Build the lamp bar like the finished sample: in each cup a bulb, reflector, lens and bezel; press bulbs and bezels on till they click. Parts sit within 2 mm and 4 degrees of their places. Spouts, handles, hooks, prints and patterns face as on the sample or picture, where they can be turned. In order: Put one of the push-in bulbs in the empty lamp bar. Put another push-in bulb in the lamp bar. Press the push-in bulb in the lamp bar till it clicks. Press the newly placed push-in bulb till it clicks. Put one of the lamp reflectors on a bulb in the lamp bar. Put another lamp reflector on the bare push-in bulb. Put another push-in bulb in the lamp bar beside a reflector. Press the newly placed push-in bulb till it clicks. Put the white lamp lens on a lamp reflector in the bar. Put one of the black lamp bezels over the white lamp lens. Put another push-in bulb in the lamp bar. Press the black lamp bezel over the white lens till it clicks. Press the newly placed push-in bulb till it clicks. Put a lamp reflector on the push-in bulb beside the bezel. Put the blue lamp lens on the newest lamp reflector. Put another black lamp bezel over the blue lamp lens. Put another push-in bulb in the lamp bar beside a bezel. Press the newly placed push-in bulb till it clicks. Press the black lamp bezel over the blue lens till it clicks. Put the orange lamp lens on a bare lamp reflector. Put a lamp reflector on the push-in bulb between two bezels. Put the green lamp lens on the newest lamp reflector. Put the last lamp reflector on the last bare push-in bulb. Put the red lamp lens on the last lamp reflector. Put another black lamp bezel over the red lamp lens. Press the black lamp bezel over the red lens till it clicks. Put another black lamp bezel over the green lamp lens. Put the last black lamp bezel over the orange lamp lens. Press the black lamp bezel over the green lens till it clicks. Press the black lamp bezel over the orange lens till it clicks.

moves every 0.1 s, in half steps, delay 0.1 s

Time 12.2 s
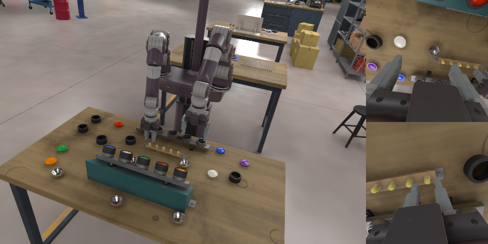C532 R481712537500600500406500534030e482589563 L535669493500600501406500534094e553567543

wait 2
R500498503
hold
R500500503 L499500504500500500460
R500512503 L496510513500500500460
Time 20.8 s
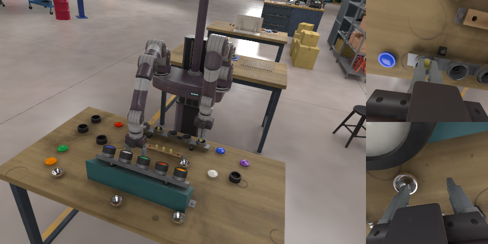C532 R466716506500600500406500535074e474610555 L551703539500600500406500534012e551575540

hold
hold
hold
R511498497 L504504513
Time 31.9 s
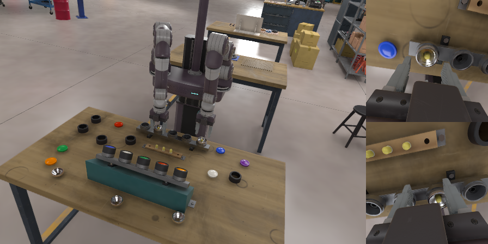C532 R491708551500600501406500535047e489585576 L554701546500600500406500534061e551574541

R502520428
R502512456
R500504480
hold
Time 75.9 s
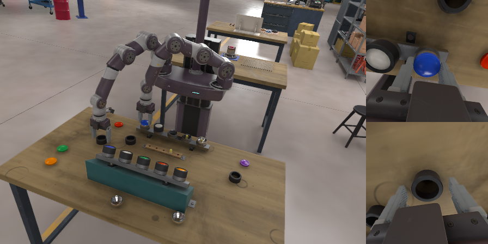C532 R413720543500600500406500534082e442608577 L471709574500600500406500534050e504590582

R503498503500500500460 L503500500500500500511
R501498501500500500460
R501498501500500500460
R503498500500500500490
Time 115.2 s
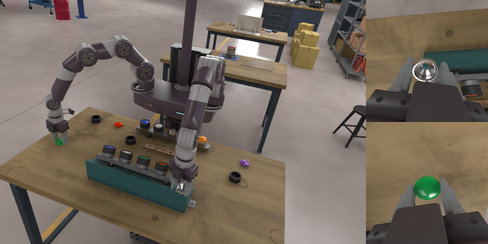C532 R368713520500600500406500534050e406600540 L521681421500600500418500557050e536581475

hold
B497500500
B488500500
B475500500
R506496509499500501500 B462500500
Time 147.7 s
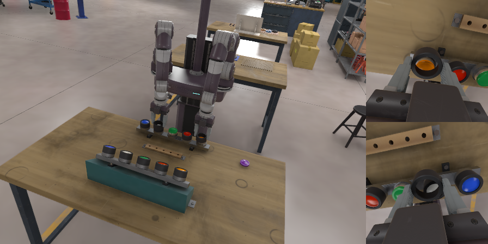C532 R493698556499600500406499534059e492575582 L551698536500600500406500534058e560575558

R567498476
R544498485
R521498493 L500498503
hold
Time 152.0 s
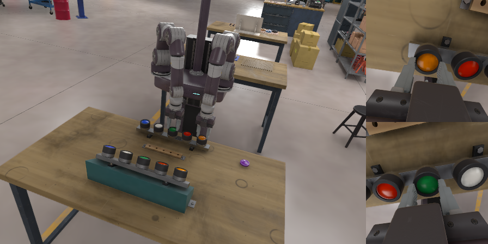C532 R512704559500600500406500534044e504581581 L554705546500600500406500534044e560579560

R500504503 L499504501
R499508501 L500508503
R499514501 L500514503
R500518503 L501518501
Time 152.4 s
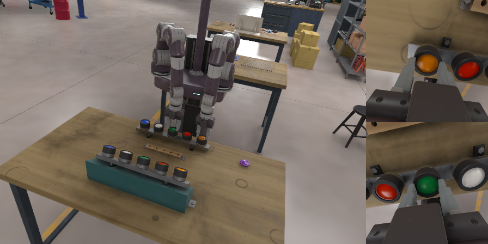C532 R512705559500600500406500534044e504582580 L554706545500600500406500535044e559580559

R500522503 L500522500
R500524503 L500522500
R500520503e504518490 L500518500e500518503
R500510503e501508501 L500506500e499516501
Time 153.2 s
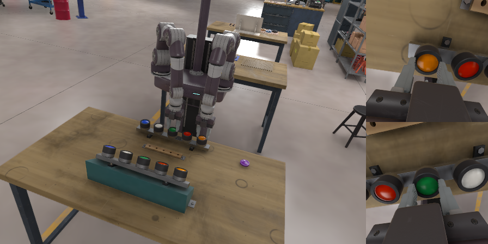C532 R511705559500600500406500534044e504581581 L553703545500600500406500535044e560578562

R460414506500500500540 L494396491500500500540
R456416504500500500540 L496418490500500500540
R459428501500500500540 L499448493501500499532
R470448501501500501514 L499474496
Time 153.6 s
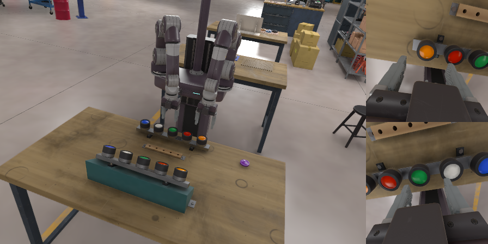C532 R504688560501600500406501534080e497568590 L553683543499600499406500534084e566564573

R483466500
R492484500
hold
hold
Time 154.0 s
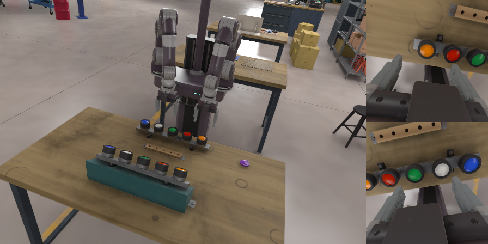C532 R500680559500600500406500534094e493563595 L552680542500600500406500534094e566562574

hold
hold
hold
hold
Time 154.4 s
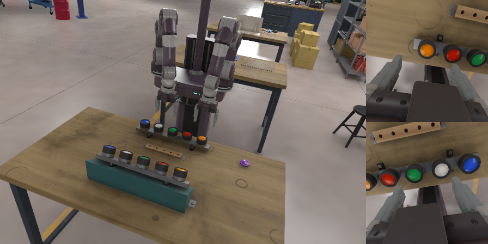C532 R500680559500600500406500534094e493563595 L552680542500600500406500534094e566562574

hold
hold
hold
hold
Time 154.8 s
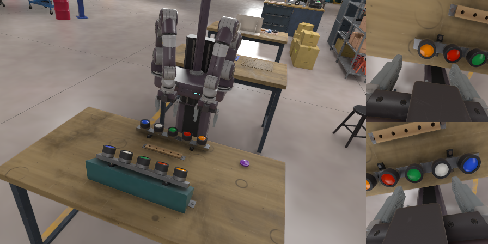C532 R500680559500600500406500534094e494563595 L552680542500600500406500534094e566562574

done
